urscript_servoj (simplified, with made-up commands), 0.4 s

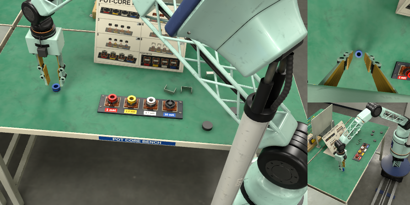R joints -40 53 76 0 51 60, 750 603 59, 0 0 -100, -34 -94 0, 49. Torso joints 53. Base. Camera -373 542 1065, 65 -22 -73, -28 -96 5
servoj([-0.6974, 0.9207, 1.3318, 0.0008, 0.8860, 1.0468])
rq_move(184)
set_torso([0.053])
set_base([0.000, 0.000, 0.0000])

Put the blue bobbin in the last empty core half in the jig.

servoj([-0.6964, 0.9376, 1.3410, 0.0015, 0.8587, 1.0453])
